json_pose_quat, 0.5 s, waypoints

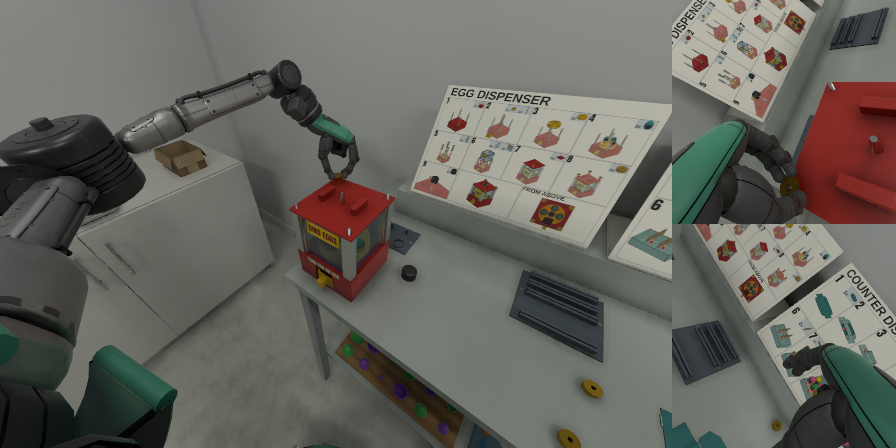R 458 -439 1087, -1 1 -100, 96 26 -1, 96, tips 15 -12 123, 24 106 124, 6 106 126, -10 41 66, -22 39 60. L 602 263 1027, -4 2 -100, -58 81 4, 16, tips 20 -29 124, 23 -60 124, 6 -62 124, -10 -42 56, -22 -42 51. Base. Head 25 34. Camera 131 38 1310, 68 35 -65, 42 -91 -5
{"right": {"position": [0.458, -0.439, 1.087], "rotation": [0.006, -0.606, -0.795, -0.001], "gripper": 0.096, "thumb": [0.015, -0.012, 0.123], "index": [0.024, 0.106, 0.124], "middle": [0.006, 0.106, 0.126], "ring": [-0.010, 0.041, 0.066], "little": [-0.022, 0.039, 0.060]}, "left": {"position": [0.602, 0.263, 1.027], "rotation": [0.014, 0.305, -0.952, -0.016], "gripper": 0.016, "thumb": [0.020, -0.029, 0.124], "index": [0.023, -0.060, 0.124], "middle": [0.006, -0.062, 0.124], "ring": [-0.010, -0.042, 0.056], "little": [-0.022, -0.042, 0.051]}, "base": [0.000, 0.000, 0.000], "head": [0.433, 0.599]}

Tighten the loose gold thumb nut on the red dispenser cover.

{"right": {"position": [0.459, -0.439, 1.086], "rotation": [0.004, -0.605, -0.796, 0.001], "ring": [-0.010, 0.041, 0.065], "little": [-0.021, 0.039, 0.060]}, "left": {"position": [0.604, 0.259, 1.025], "rotation": [0.015, -0.065, -0.998, -0.004], "gripper": 0.020, "thumb": [0.019, -0.027, 0.124], "index": [0.023, -0.061, 0.124], "middle": [0.006, -0.064, 0.124], "little": [-0.021, -0.041, 0.051]}, "head": [0.431, 0.599]}
